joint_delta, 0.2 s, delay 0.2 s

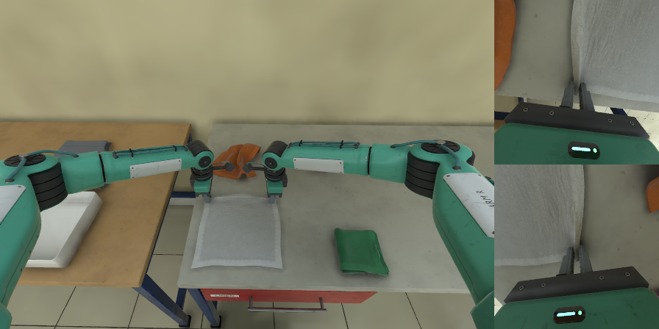R joints 76 22 -104 81 83 -71 -30, 610 -90 815, -5 0 -100, 100 2 -5, 12. L joints 73 29 -99 83 80 -73 -34, 612 144 815, -6 -1 -100, -100 0 6, 12. Torso joints 693. Base. Head 0 46. Camera 137 0 1485, 69 0 -72, 0 -100 0

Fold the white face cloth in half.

R498505498512496501508496 L498507498516491504512496 B500500500
